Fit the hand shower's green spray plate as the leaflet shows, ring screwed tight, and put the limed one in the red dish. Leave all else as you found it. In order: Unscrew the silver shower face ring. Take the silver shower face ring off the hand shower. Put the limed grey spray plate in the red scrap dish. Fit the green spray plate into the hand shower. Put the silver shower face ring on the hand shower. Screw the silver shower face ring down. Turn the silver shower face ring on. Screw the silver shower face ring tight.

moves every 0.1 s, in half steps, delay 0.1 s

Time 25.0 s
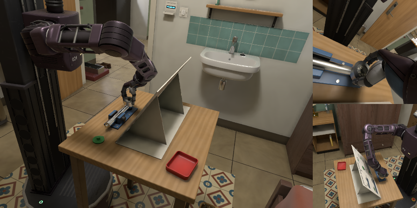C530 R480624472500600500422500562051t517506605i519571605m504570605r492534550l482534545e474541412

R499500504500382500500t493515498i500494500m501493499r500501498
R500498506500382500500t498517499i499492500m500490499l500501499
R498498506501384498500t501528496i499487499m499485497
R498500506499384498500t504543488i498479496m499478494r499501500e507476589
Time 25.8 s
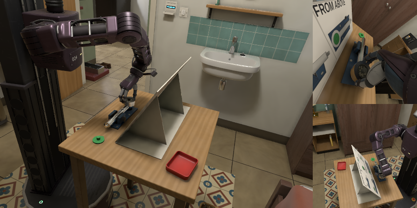C530 R480624472500600500442500418051t512507605i521570605m506571605r491535548l482535543e479538444

R497498503500390500500t502532493i498484498m499484497
R495498505500420500500t500510500i499495500m500495500r500500501e494486513
R495500505500454500500t500499500i500501500m500501500r500499501
R497500503502480499500t499497500i500502500m500502500
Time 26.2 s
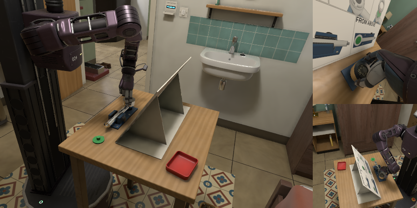C530 R480624472499600499503499400053t513506605i521572606m506572606r491536548l482535543e478534450

R497500503502492499500
Rt500506500i499498500m500497500r500499507l501498507
Rt501522498i498490500m500490499r500499506l501498506
Rt503538491i497481498m499481496r500500503l500499503
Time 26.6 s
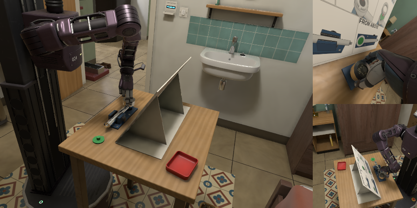C530 R480624472500600500509500400055t512506605i521574605m506574605r492534551l482534546e478534450

Rt505547483i497474496m499475493r500500498l500500498
Rt504542486i498476496m499478494
Rt504536491i498480498m500481496r500500498l501501498
Rt503527495i499485499m500486498r500500498l501501498
Rt502519497i499489499m501489498r500500498
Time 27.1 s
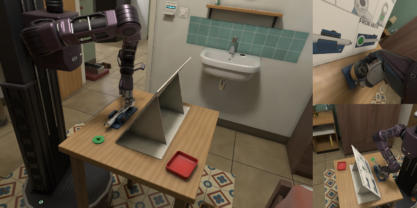C530 R480624472500600500509500400052t512509605i520573605m505573605r492534551l482534545e478534450

Rt501514498i499491500m501492499r500500498l500500498
Rt501510499i499493500m501494499r500501498
R500500500500494500500t500507500i499495500m500496500
R500498500500476500500t500505500i499496500m500497500
R499498502500452500500t500508500i499495500m500496500r500501501l500500501e499494496
R499500502500422500500t501514499i500493500m500494499e502498486
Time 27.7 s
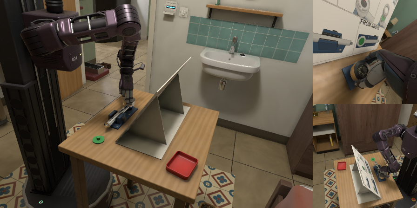C530 R480624472500600500516500401054t512506604i520573605m505573605r492535548l482534544e477533450

R499500502500400500500t501520498i500490500m500490499r500501500e503500474
R498500501500390500500t501520498i500489500l500501499e503500457
R499500502500386500500t501520498r500501498e501502442
R499500502500388500500
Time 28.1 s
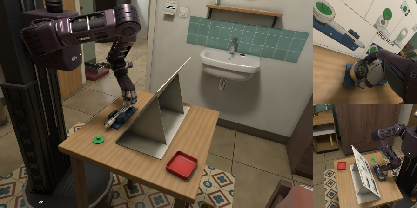C530 R480624472500600500571500430053t512507604i521573605m505573605r492536549l482534544e478533445

R499498502502396499500t501514499i499493500m500493499e494490432
R498498501502424499500t500504500i500498500m500498500r500500501
R499500502500458500500t500499500i500502500m500501500l500500501e498506456
R499500502500494500500t500497500i500503500m500503500
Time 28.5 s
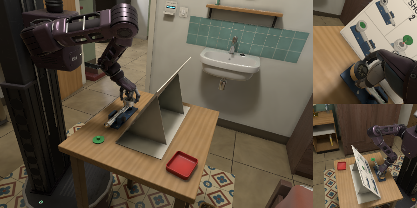C530 R480624472500600500600500492054t512507605i520573606m505573606r492536547l482535543e477531433

R499500504500524500500t500494500i500505500m500505500r500499501l500499501
R499500502500566500500t500491500i500507500m501508500r500500501l501498502e507506550
R501500502500598500500t501494500i500504500m501505500r500498504l500500502e506500576
R499498504498616499500r500500503l500499504e500494583
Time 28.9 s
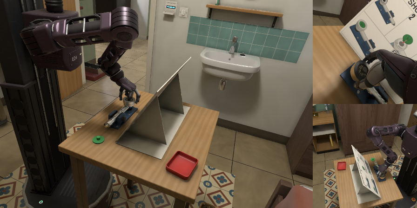C530 R480624472499600500598501478065t512501605i521579606m505578606r492536549l482534545e478534434

R499498504498622499500i499500500r499500503e497494570
R499498502498622499500r500500502e496498551
R499498502498620499500r500500502l501500502e499504533
R498500501500620500500e502508517
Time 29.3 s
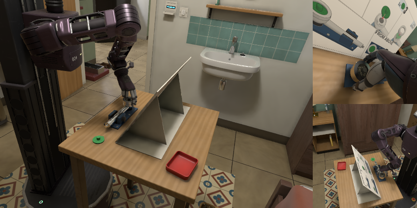C530 R480624472500600500551500414070t513498605i520580606m506581606r491535553l482533548e478533448

R498500501500620500500r500500501e504512501
R500500500500618500500
R500500500500618500500r500499501e508524471
R500498500500616500500
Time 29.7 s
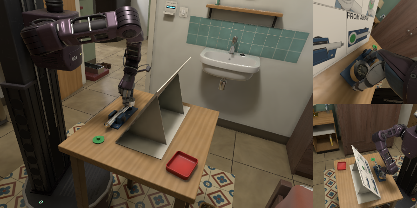C530 R480624472500600500469500405070t513498605i520581606m506581606r492535554l482533550e478536448

R498498501500618500500e507530438
R498500501500618500500
R498500499502618501500
R500500500502618501500e491520406
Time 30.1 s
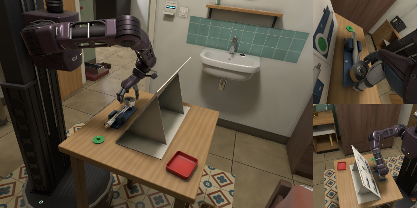C530 R480624472501600500409500458070t513498605i520581606m506581606r492534555l482533550e480541437

R498500501500616500500t500501500i500501500e484522400
R498500501500618500500t500506501i500498501m500497500
R498498501502618501500t500505500i500496500m500496500
R498498501502618501500i500497500m500496500
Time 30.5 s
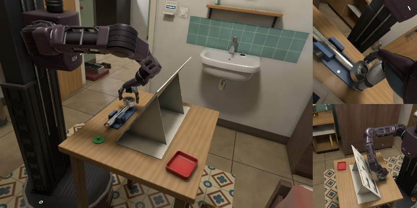C530 R480624472500600499408501538069t513499605i520581606m506580606r492534555l482533550e477544418

R496498501500608500500i500492499m500495499
R496498501501580498500t500503500i500498500m500495500
R498498501501546498500t500504500i500497500m500495500
R499498502500514500500i500497500
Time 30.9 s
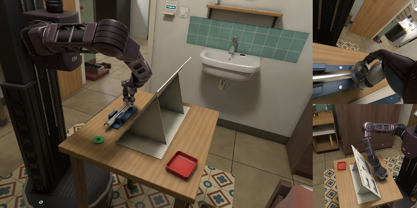C530 R480624472500600500460500592057t513504605i520574606m506574605r492534555l482533550e471537406

R499498502500492500500i500499500m500499500
R498500501500466500500t501509500i500496500m500495499r500500499l500500499
R498500501501442498500t501517499i500493500m500492499r500500497l500500498
R497500503500416500500t500517499i500492500m500491499
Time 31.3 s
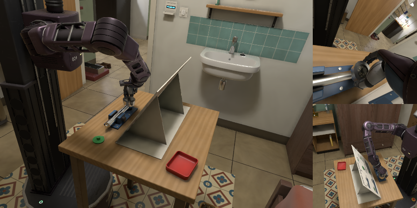C530 R480624472500600500455500589055t513505605i520573606m505573605r492534555l482533550e471539406

R497500503500396500500t500518498i499491499m500489498l500500498
R497500503500388500500i499491499r500500498l501500498
R498500501500384500500t501519498r500500498
R498498501498386499500r500500498l500500498e524506585
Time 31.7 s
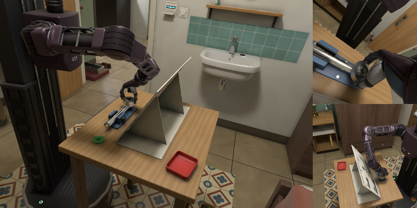C530 R480624472500600500410500543053t513506605i520572605m505572605r492534552l482533547e476545416

R499498504498386499500e517490588
R499498504498386499500i500492500m500491499r500500498l500500498e510472592
R498498501500386500500e503458596
R498500501500384500500e495452588
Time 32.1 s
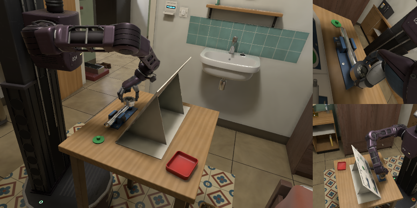C530 R480624472500600501406500466053t514506605i520572605m505572605r492534550l482533545e480544433

R498500501498386499500t499519498r500501498l500501499
R498498499499386498500
R498498499500384500500
R498498499500384500500e493480519
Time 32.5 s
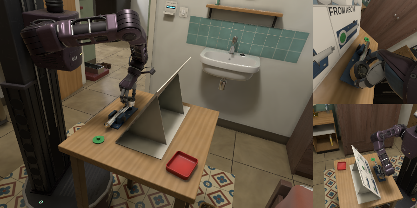C530 R480624472500600500459500409053t514506605i520572605m505572605r492535548l482534544e479536447

R498500501500386500500t499519498r499501499l500501499e497488503
R498500501501388498500e499490489
R498498501500386500500e501492475
R498498501500386500500e501498459
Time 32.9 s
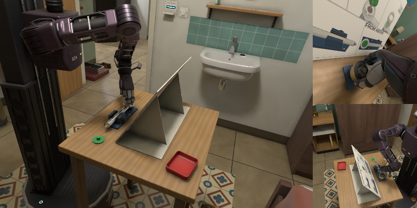C530 R480624472500600500537500407053t513506605i520572605m505572605r491535547l482535543e478533449

R498500501502386501500e501502442
R498500501502388501500
R498500501502394501500t499513499i499494500m500493499
R498498501500422500500t500504500i500498500m500498500e493492442
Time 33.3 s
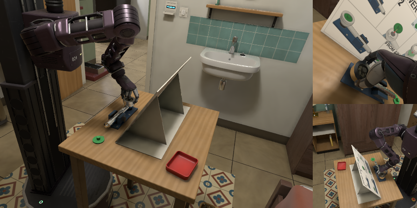C530 R480624472500600500593500462053t513507605i520572605m505572605r491536547l482535543e478532439

R498498501500454500500t500499500i500501500m500501500e496508447
R498500501500480500500t500496500i500503500m500503500
Rt500494500i500505500m500505500
Ri500505500m500505500r500498502l500499501
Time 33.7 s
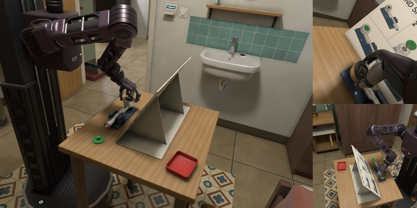C530 R480624472500600499600500500057t513505605i520574605m505574605r491536547l482535543e477532430

Rt500497500i500503500r500499505l501498504
Rt500498500r500499504l500499503
R500500500500508500500t500498500i500502500m500502500r500500503l501499505
R500500500500520500500r500501503
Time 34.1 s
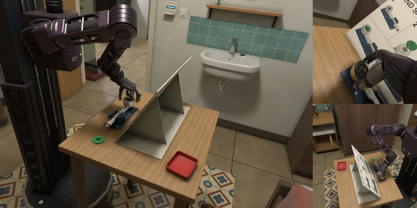C530 R479624472500600500600500501066t513500605i520579605m505579605r491534551l482534546e477532430

R499500502500548500500l500499503e509512529
R499500502500584500500r500500503e507506564
R499500504500610500500l500500501e504496584
R499498504498618499500e499492579
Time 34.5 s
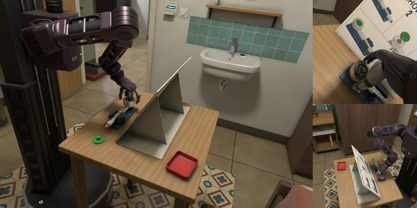C530 R480624472499600500595501469070t513498605i520581605m505580605r491535554l482533549e478533436

R499498502498618499500e498498560
R499500502498620499500e499504541
R499500502500620500500e499506525
R499500502500618500500e501510511
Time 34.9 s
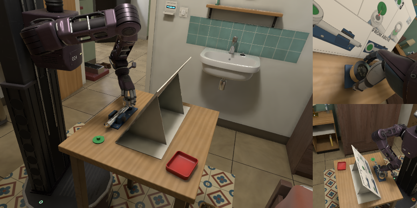C530 R480624472500600500531500405070t513498605i520581605m505580605r491534555l482533550e478533449

R498498499500618500500e504514495
R498498499500620500500
R498500501500618500500
R499500502499616502500
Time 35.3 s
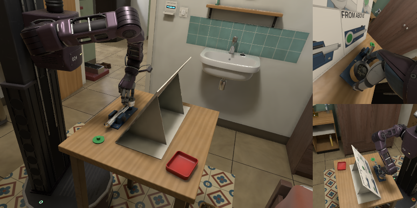C530 R480624472501600500460501409070t513498605i520581605m505580605r491534555l482533550e478536447

R500500500499618502500
R498500499500616500500e501526419
R498500499500618500500
R498500499502618501500t500501500i500499500m500499500e486522399
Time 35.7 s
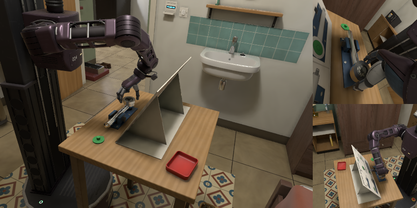C530 R480624472500600500403500478070t513498605i520581605m505580605r491534555l482533550e479542431

R498500501502618501500t500503500
R498498501500618500500t500510501i500496501m500496500r500500499l500500499
R498498501501618498500t500501500i500499500m500499500r500500501l501500500
R498498501501618498500t500506500i500496500m500496500r500499500
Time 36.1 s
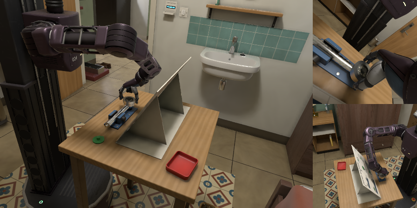C530 R480624472500600500412500548065t513502605i520579606m505579605r491534555l482533550e476543417

R498498501500596500500t500501499m500495499r500500501l500500501
R498498501500564500500t500502500i500497500m500495500
Rt500498500i500496500m500495500
R497498503501502498500
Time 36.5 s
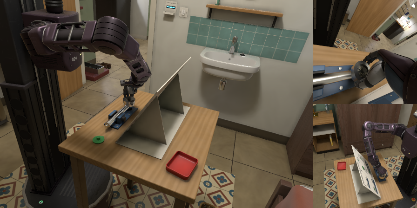C530 R480624472499600500461500592057t513505604i520575606m505574605r492534555l482533550e471537407

R498500501501478498500i500497500m501500500
R498500501500456500500t500504500i500499500m500498500
R498500501500430500500t501512500i500496500m500495499r500500498l501500498
R499500502500406500500t501519499i499493500m500491499
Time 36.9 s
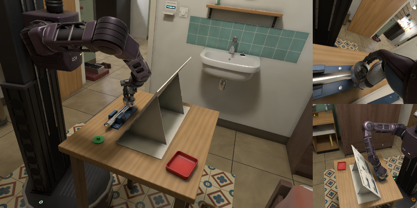C530 R480624472500600500451500587057t513504605i520573606m505573605r492534555l482533550e471538407

R499500502500390500500i499493500m500491499r500500497
R499500504500386500500t499518498i499491499m500489498l501500498
R499500504500384500500r500500498
R499500504498386499500r500500498l500500498
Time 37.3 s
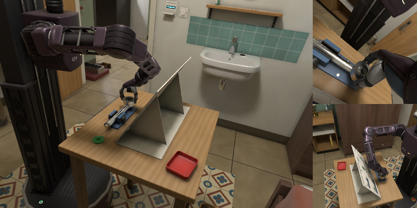C530 R480624472500600501406500534053t514506605i520572606m505572605r492534553l483533548e477544418

R499498504498384499500t498518498r500500498l500500498e514480593
R499498504498384499500e506462597
R497498503500386500500i500492500r500500498l500500498e498454591
R497500503500384500500e493460579
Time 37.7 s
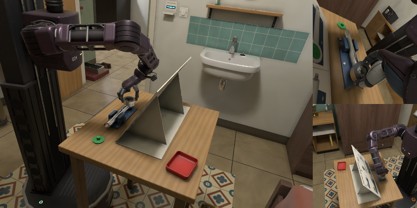C530 R480624472500600500410500456053t514506605i520571605m505572605r492534551l482533546e480542436

R497498503500384500500
R498498501499384498500t497518498r500501498l500501499
R498500501501384498500
R498500501500386500500e495484511
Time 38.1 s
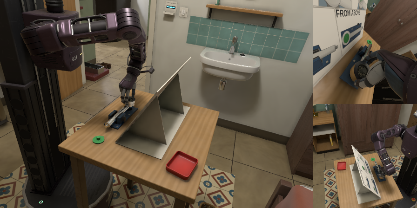C530 R480624472500600500479500402053t513506605i520571605m505572605r492534548l482534544e478534450

R498498501500386500500e497490495
R496500501500384500500e499492481
R496500501500382500500e501496467
R496498501500384500500e504502447
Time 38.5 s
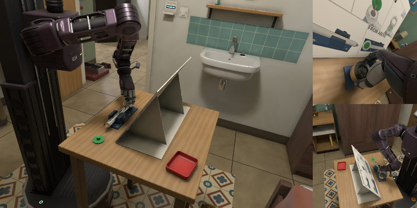C530 R480624472500600500546500411053t513506605i520571605m505572605r492535548l482534544e477532448

R496500501502386501500
R496500501502386501500t499517499i499493500m501491499r500501499l500501499
R494498500502406501500t499508500i500497500m500496500e492486438
R494498500500436500500t501500500i500501500m500501500r500499500l500500501e494506438
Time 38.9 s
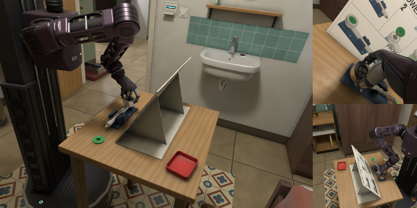C530 R480624472500600500596500471053t512506605i520571605m505572605r492535548l482534543e477531438

R496500499500474500500t500498500i500502500m499502500r500499501l500499501
R496500499500506500500t500495500i500504500m500504500
R498500501502546501500t499492500i500508500m500508500r500500502l500499502
R499500504501584502500i499508500l501498502e506506560
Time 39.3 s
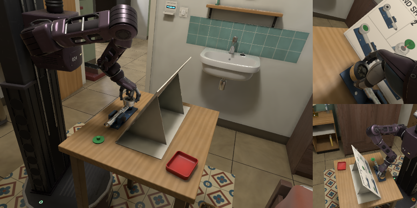C530 R480623472501600500600499495058t513504605i521574606m505574605r492534548l481534544e477532431

R499500502499610502500t500497500i499504500m500504500r500500504l501499504e504494584
R499498502498620499500e498490582
R497500503498620499500e498496562
R498500501498618499500r500500502l500500502e498504543
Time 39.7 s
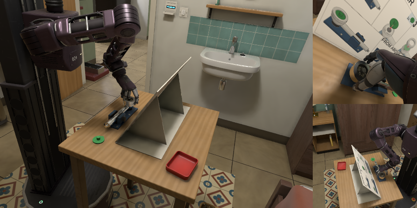C530 R480623472500600500574500433071t513497605i520581606m505581605r492534552l482533547e478532444

R499498502500620500500e499506525
R499500502500618500500r500500502e502510509
R499500502500620500500l500500501e504512493
R498500499500618500500r500500502
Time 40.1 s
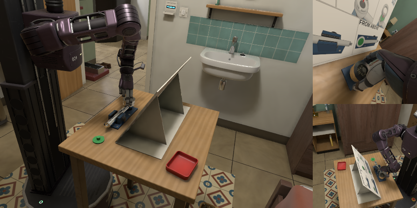C530 R480623472500600500501500400071t513498605i520581606m505581605r492534554l482532549e478534450

R498500499500618500500
R498500499499618502500
R499500502500618500500
R499500502500616500500e501526421
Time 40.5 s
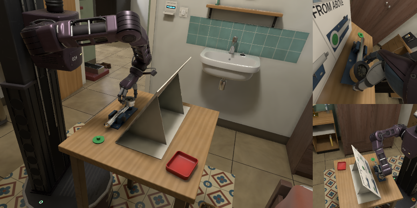C530 R480623472500600500426500433071t513498605i520581606m505581605r492534556l482532550e479538442

R498500499500616500500
R498498499502616501500m501499500e486520399
R498498499502618501500t500503500
R498500501500618500500t500509501i500496501m500496500r500500498l500501499
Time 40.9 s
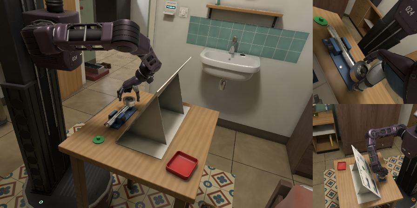C530 R480624472500600500400500509070t513498605i520581606m505581605r492534556l482533550e479542426

R498500501500618500500t500504500i500496500m500495500r500499500l501500500
R498498501501618498500t500503500i500496500m500495500
R498498501501596498500t500501499i500493499m500495500r500500501l500500501
R498498501501562498500t500502500i500498500m500495500
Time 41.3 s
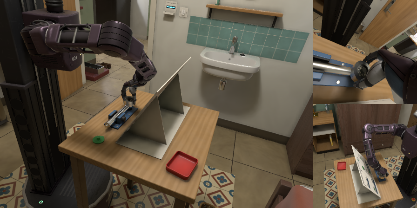C530 R480624472500600499447500585060t513503605i520576606m505575605r492533555l483533550e472538407

R497498503502532501500t500503500i500497500
Rt500501500i500500499m500499500
Rt500508500i500496500m500497499r500500499l500500499
Rt501516499i500493500m500493499r500500497l501500498
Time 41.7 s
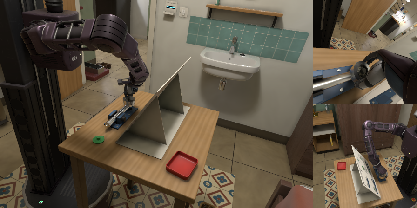C530 R480623472500600500466500594056t512504605i520573605m505573606r492534556l482533550e470536406

R498500501t502519498i499491500m500491498
Rt502518499l501500498
R498500501498494499500t501519498i499490499m500490498r500500498l500500498
R498500501498484499500r500500498l500500498
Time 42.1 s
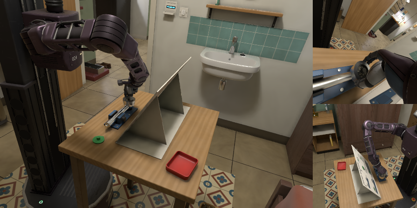C530 R480623472500600500465499594053t513506605i520572605m506572605r492534553l483533548e470536406

R498500501500466500500r500500498l500500498
R498498501500444500500
R499498502500416500500r500500498l500500498
R499500502500396500500
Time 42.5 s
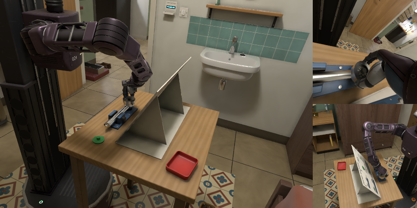C530 R480623472500600500445500584053t512506605i520572605m505572605r492534551l482533546e472539408

R499500504500388500500
R497500503500386500500r499501498l500501499
R498498501500386500500
R498498501499386498500e516494583
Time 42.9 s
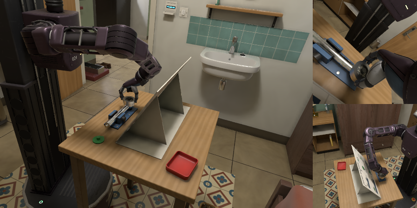C530 R480623472500600501403500523053t513506605i520572605m505572605r492534549l482533544e478544421

R498500501499386498500e509470594
R498498501498386499500m500491499r500501499l500501499e502458598
R499498502498386499500e495458586
R499500502500384500500e491462572
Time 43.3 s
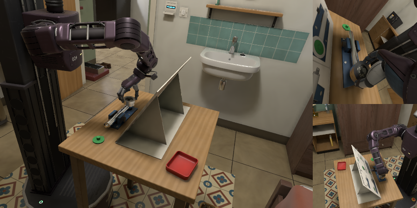C530 R480623472500600501415500448053t513506605i520571605m505572605r491535548l482534544e480540438

R498500501500386500500
R498498501500388500500e492476531
R498498501500386500500t500518498i500491500r500501500e494482513
R498500501501384498500e496484501
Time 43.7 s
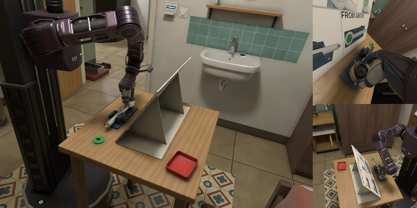C530 R480623472499600500478500402053t514506605i520572605m505572605r491535547l482535543e478534449

R498500501501386498500e499490489
R498500501500386500500t499517499e501494473
R499500502500386500500e503500457
R498500501502386501500e502502440
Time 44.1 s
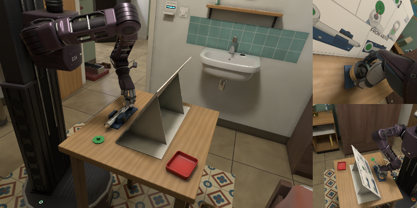C530 R480623472500600500555500417053t513507605i520572605m506572605r492536547l482535543e478532447

R498500501502388501500t500518498
R498500501502394501500t500513499i499494500m500493499
R498498501500422500500t500504500i500498500m500498500e493494442
R498500501500456500500t500498500i500501500m500501500e497510449
